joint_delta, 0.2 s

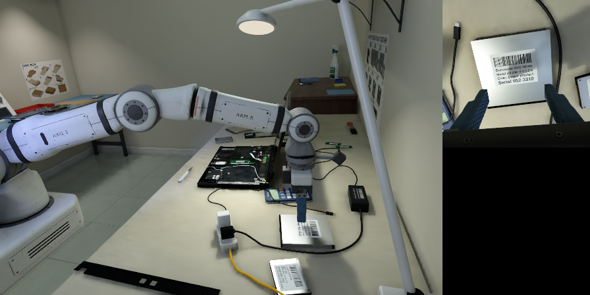R joints 76 71 36 0 73 9, 250 -732 77, 0 0 -100, -99 -10 0, 75. Torso joints 454. Base. Camera -424 -766 505, 88 31 -35, 30 -95 -9

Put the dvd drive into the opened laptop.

R499542458500500476500 B500500500
